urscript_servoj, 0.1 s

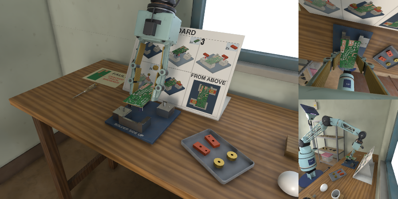R joints -7 55 59 1 89 3, 895 115 110, -39 -2 -92, 6 -100 0, 66. Torso joints 22. Camera 388 -218 440, 73 45 -51, 54 -84 1
servoj([-0.1227, 0.9554, 1.0290, 0.0254, 1.5605, 0.0543])
rq_move(159)
set_torso([0.022])

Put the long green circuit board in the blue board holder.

servoj([-0.1147, 0.9585, 1.0372, 0.0429, 1.5476, 0.0944])
rq_move(167)
